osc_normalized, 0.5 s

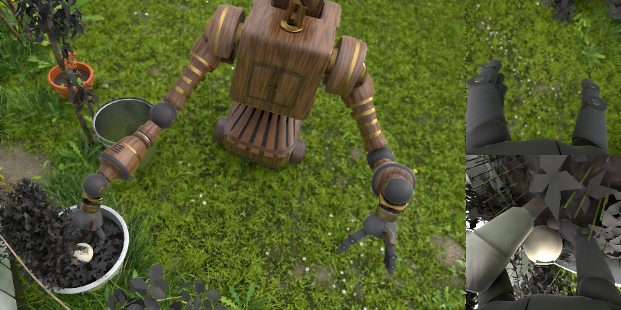R 807 -463 214, 62 -7 -78, -60 59 -53, 65, tips 0 -44 145, 23 15 146, 0 38 147, -23 46 147. L 619 420 404, 52 0 -85, 0 -100 0, 126, tips 0 76 145, 23 -74 147, 0 -74 147, -23 -74 147. Camera 1094 22 1316, -61 -8 -79, -27 95 12

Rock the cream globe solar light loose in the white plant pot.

[-0.002, 0.003, -0.002, 0.005, 0.003, 0.001, -0.41, 0.000, 0.021, 0.001, 0.000, 0.180, -0.021, 0.000, 0.001, -0.003, 0.000, -0.008, -0.005, 0.000, 0.000, 0.000, 0.000, 0.000, 0.000, -1.00, 0.000, 0.000, 0.000, 0.000, 0.000, 0.000, 0.000, 0.000, 0.000, 0.000, 0.000, 0.000]
